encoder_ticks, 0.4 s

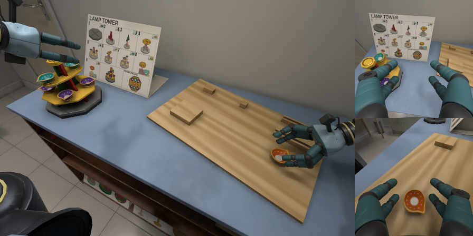R joints 55 23 -32 58 96 -104 6, 531 -113 870, -29 76 -58, 94 35 0, 64, tips 19 -40 131, 19 40 131, -19 40 131, -19 -40 131. L joints 76 131 -56 122 108 -49 94, 389 521 1096, 82 8 -57, 10 -99 0, 64, tips 19 40 131, 19 -40 131, -19 -40 131, -19 40 131. Torso joints 593. Base. Head 27 45. Camera 125 38 1295, 63 32 -71, 45 -89 0
2677,2311,1681,2711,3145,868,2111,64,19,-40,131,19,40,131,-19,40,131,-19,-40,131,2912,3537,1416,3438,3277,1488,3113,64,19,40,131,19,-40,131,-19,-40,131,-19,40,131,593,0,0,2048,2354,2560

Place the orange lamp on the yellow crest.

2677,2311,1681,2711,3145,869,2111,65,19,-40,131,19,41,131,-19,41,131,-19,-41,131,3057,3494,1339,3401,3512,1336,2759,64,19,40,131,19,-40,131,-19,-41,131,-19,41,131,593,0,0,2048,2353,2560
